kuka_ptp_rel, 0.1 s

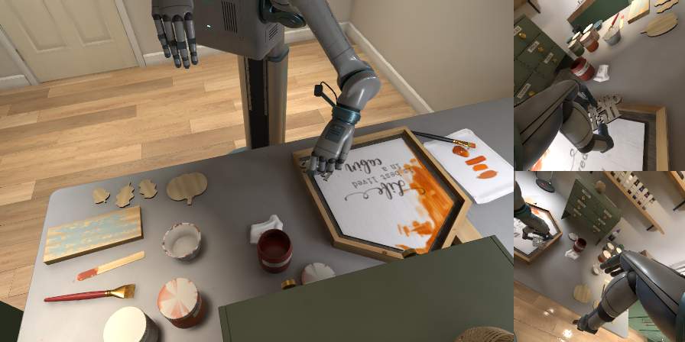R joints 135 22 84 104 86 76 -154, 416 119 330, 0 0 -100, 78 63 0, 93, tips 15 -10 122, 21 103 119, 4 105 123, -13 105 119, -28 101 98. L joints 140 0 -53 127 -97 64 35, 389 438 65, -1 -1 -100, -100 6 1, 16, tips 16 -22 105, 17 -73 105, 7 -32 74, -8 -29 67, -17 -31 59. Torso joints 684. Camera 893 563 673, -54 -34 -77, -48 88 -4

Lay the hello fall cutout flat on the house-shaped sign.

L: PTP_REL {A1 -0.90, A2 1.10, A3 -1.76, A4 -0.27, A5 2.21, A6 -0.80, A7 1.93}
L: GRIP(0.9)
